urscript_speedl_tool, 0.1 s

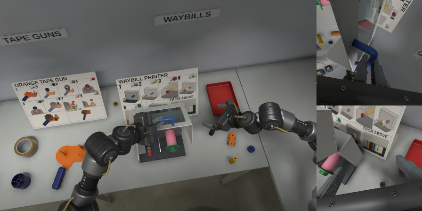R 232 1035 441, -53 71 47, 65 -1 76, 110. L -10 879 353, 59 57 56, -11 -64 76, 10. Camera 1293, -2 90 43, 100 2 0

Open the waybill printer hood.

speedl(in_tool([0.000, -0.001, 0.000, 0.00, 0.00, 0.00]), a=5) # right
rq_move(0) # right
speedl(in_tool([0.023, 0.062, 0.019, 0.00, 0.00, 0.00]), a=5) # left
rq_move(239) # left
